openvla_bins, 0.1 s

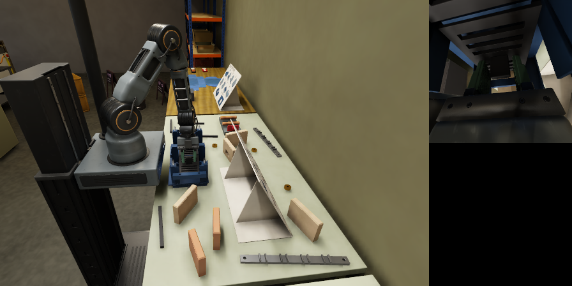R -118 75 1054, 3 99 14, 99 -5 11, 41. Base. Camera 682, 2 -86 -51

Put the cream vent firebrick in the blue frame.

128 123 124 128 128 128 111 128 128 128
